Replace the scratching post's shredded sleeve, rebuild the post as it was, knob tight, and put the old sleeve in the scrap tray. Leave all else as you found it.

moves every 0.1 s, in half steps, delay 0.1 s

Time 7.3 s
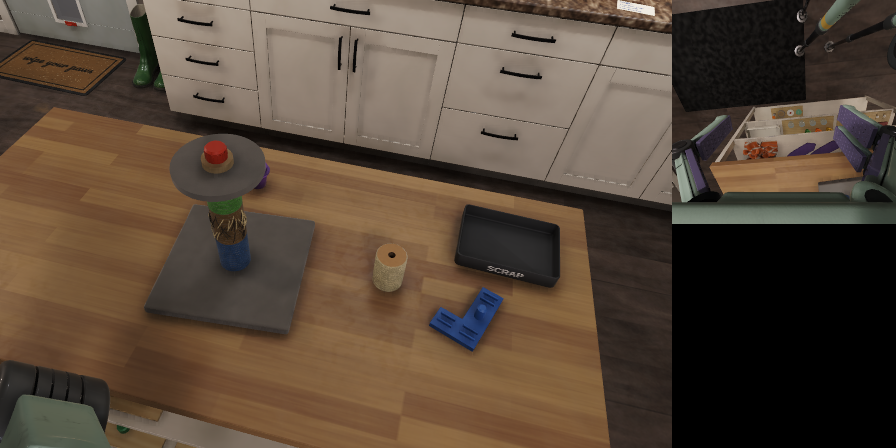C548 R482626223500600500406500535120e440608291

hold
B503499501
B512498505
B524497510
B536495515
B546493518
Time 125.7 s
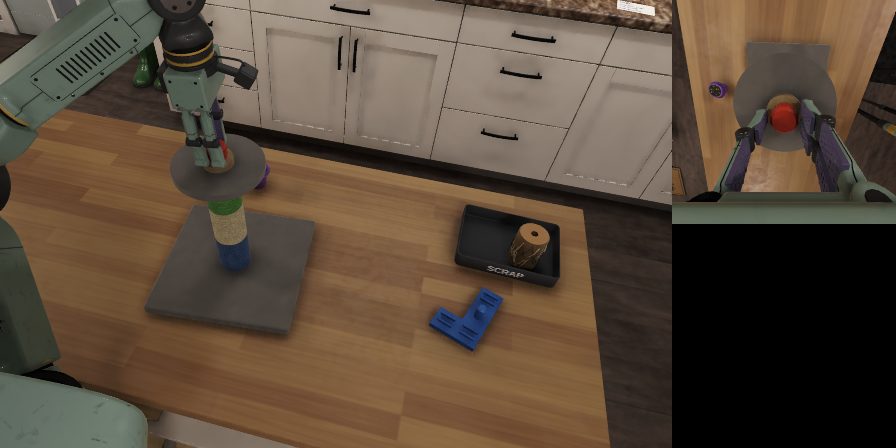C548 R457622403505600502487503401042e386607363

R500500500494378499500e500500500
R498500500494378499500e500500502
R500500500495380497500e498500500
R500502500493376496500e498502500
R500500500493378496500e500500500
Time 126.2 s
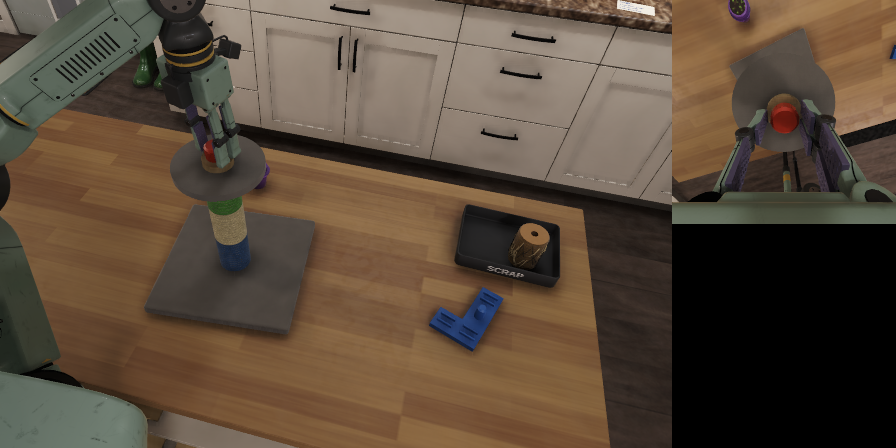C548 R457622403505600503589496455042e386607363

R500500500494378499500e500500500
R500500500494378499500e500500500
R500500498493376496500e500500500
R500500500493376496500e500502500
R500500500495378497500e500500500
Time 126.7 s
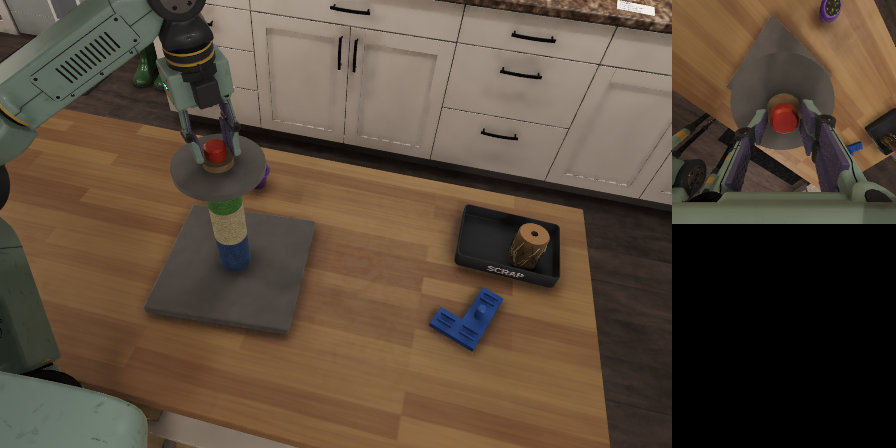C548 R457623403505600502579494560042e386607363

R500500500494378499496e502500500
R500500498492380498500e501500502
R500500500493386496500e500500502
R500500500497428497500
R500500500500472500500
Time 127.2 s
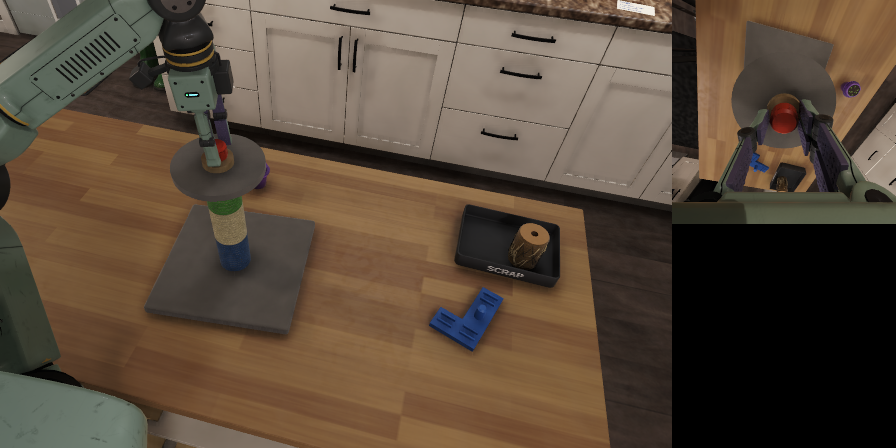C548 R457623403505600502487499599038e386607363

R500500500500496500500
hold
R500500500500508500493
R500500500501548502500
R500500500505592503500e503514513
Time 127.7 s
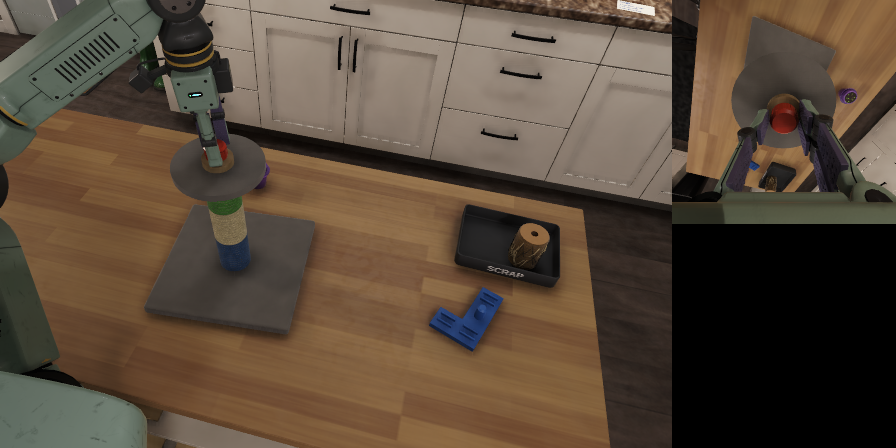C548 R457623403505600502484499599038e386607362

R500500500506616501500e501506504
R500500500508622502500e498500500
R500500500508620502500e500500500
R500500500508624502500e500500500
R500500500508622502500e500500500
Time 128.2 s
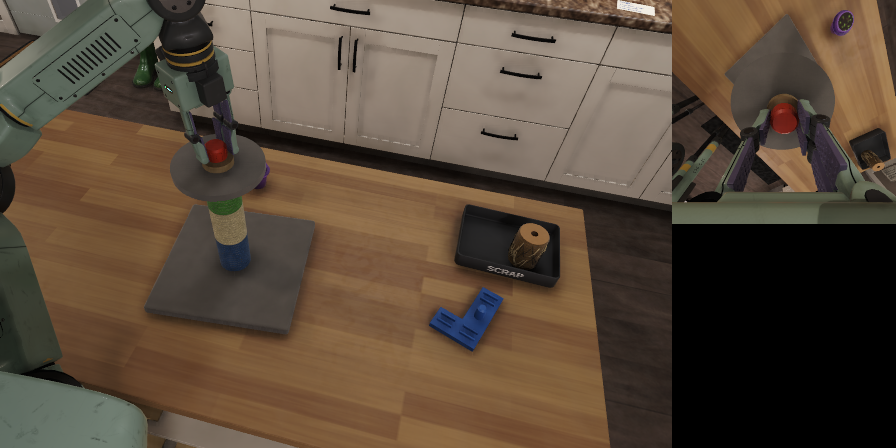C548 R457623403505600502573495568033e386609364

R500500498508622502500e498498500
R500500498508624502500e498498500
R500500498505624503500e498500500
R500500500505624503500e500500500
R500500500505622503500e500500498
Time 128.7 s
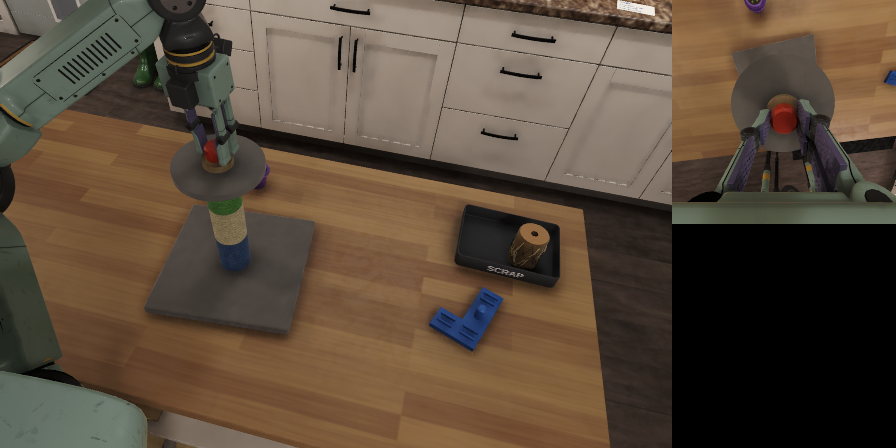C548 R457623403505600502593496464033e386608364

R498500500508624502500e498502500
R498500500508622502500e498502500
R500500500505622503500e500500500
R500500500505622503500e502498500
R500500500507622504500e500498500
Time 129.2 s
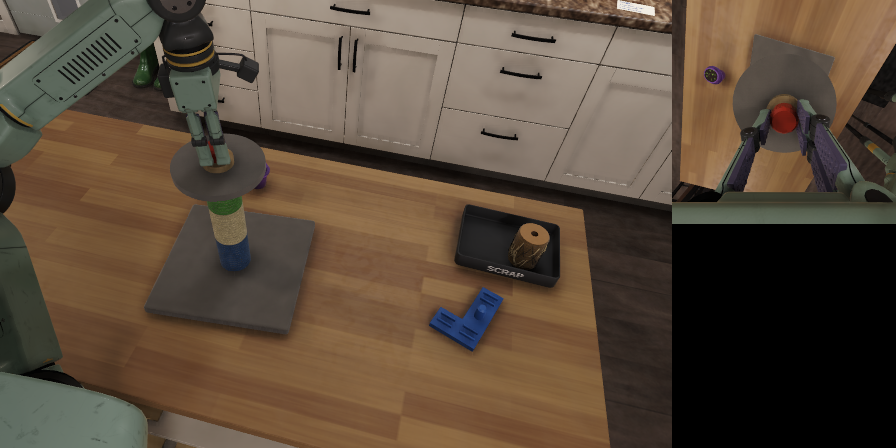C548 R457623403505600502498502400033e386609364

R500500500507622504500e499500498
R500500500507622504500e500500500
R500500500508624502500e498500500
R500500500508624502500e498500500
R500500500506622501500e499500498
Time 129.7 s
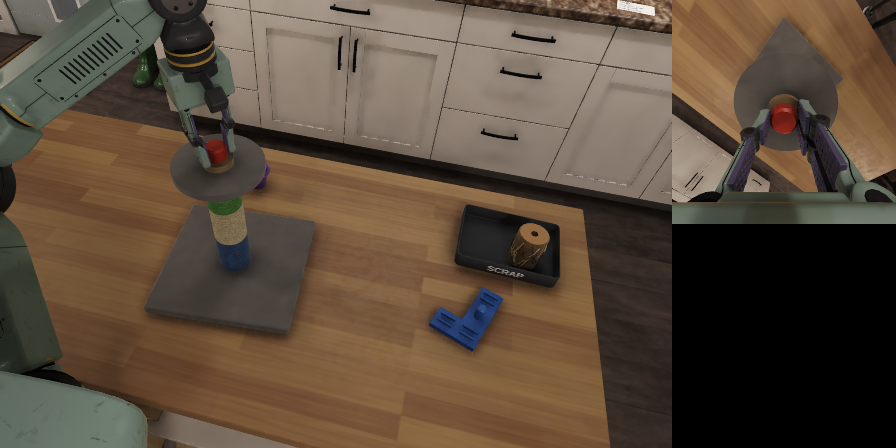C548 R457623403505600502409506458033e387608364

R500500500506624501500e499500498
R500500500508624502500e498500500
R500500500508624502500e498500500
R500500500507614504500e500500500
R500500500503572503500
